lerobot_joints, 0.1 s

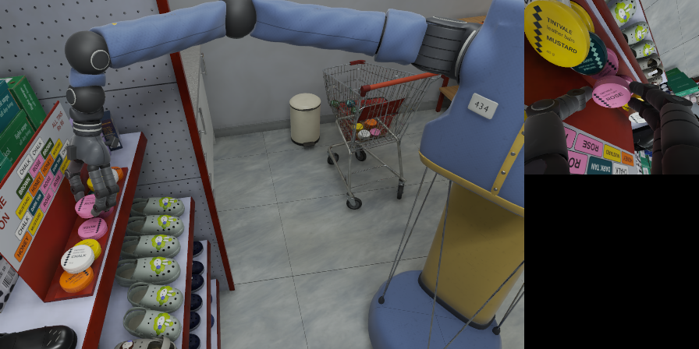R joints 106 49 -102 65 -71 9 -3, 1012 -537 1178, 36 12 -93, -37 93 -2, 59, tips 0 -43 177, 15 38 178, -15 40 178. Torso joints 774. Base. Camera 1005 260 1764, -41 -65 -64, -80 59 -8
{"j1.pos": 105.6, "j2.pos": 49.0, "j3.pos": -102.0, "j4.pos": 65.2, "j5.pos": -71.4, "j6.pos": 9.5, "j7.pos": -3.5, "grip.pos": 39, "thumb_x.pos": 0.0, "thumb_y.pos": -43.0, "thumb_z.pos": 176.5, "index_x.pos": 15.2, "index_y.pos": 38.0, "index_z.pos": 177.8, "middle_x.pos": -15.2, "middle_y.pos": 39.9, "middle_z.pos": 178.1, "t1.pos": 774.1, "forward.pos": 0.0, "left.pos": 0.0, "turn_left.pos": 0.0}

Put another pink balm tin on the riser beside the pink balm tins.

{"j1.pos": 105.3, "j2.pos": 49.4, "j3.pos": -101.8, "j4.pos": 65.4, "j5.pos": -70.8, "j6.pos": 9.7, "j7.pos": -4.0, "grip.pos": 29, "thumb_x.pos": 0.0, "thumb_y.pos": -30.6, "thumb_z.pos": 174.5, "index_x.pos": 15.2, "index_y.pos": 29.2, "index_z.pos": 176.3, "middle_x.pos": -15.2, "middle_y.pos": 30.8, "middle_z.pos": 176.6, "t1.pos": 774.0, "forward.pos": 0.0, "left.pos": 0.0, "turn_left.pos": 0.0}
